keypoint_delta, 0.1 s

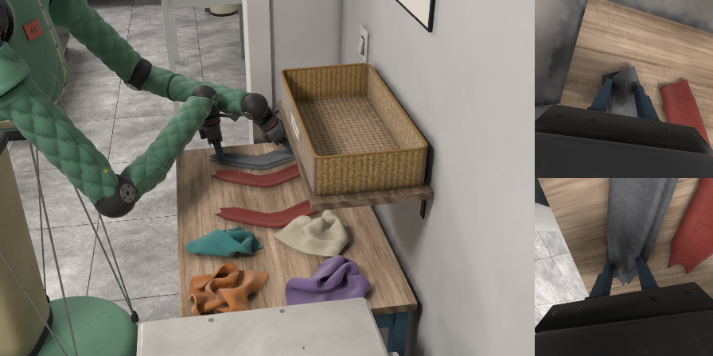R -194 1071 1931, 17 99 2, 13 0 -99, 40. L 53 1070 1953, 59 80 8, 13 0 -99, 40. Base. Camera 1871, -2 52 86, 100 3 0

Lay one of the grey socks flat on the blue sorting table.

R499487499500501506501501497 L497488499502499494501500503 B500500500
